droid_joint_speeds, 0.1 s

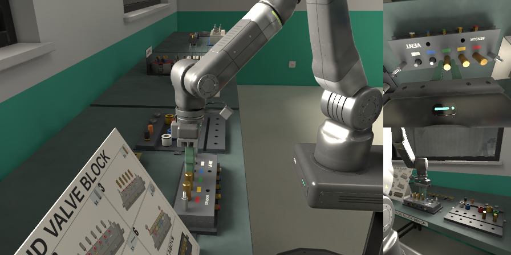R joints -30 35 93 4 49 28, 488 186 903, 1 6 -100, 1 100 6, 17. Torso joints 432. Base. Camera 414 902 1316, 9 -91 -40, -100 -9 -1

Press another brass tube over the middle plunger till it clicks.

[-0.07, 0.04, -0.01, -0.15, 0.04, 0.16, 1.00, -0.001, 0.000, 0.000, 0.00]
